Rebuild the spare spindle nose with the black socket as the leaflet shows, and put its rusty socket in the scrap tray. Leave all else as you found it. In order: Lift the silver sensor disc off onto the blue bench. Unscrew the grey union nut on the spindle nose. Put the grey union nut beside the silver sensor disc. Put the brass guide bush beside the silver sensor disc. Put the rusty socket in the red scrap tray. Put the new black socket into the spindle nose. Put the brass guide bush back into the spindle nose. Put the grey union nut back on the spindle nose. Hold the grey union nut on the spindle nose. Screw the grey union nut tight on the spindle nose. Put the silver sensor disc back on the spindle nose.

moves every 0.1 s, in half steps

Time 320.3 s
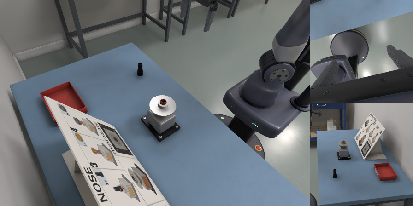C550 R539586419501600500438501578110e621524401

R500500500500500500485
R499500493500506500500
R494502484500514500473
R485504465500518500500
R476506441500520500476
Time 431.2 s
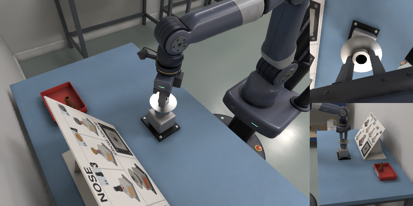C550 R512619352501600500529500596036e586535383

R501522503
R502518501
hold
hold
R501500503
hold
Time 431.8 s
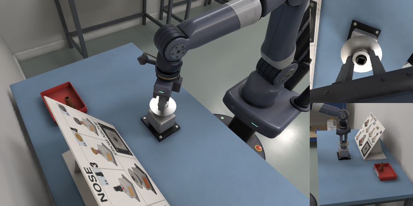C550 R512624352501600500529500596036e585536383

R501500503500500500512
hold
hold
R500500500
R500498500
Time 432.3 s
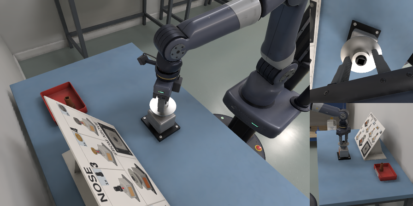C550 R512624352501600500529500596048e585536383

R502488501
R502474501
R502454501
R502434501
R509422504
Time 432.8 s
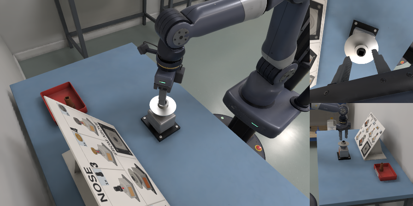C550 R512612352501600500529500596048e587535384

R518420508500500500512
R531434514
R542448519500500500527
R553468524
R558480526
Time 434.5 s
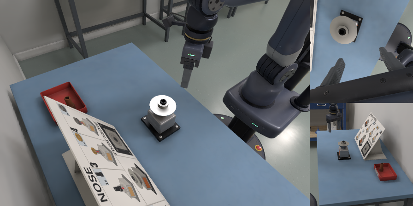C550 R528598358501600500529500596080e605527391

done
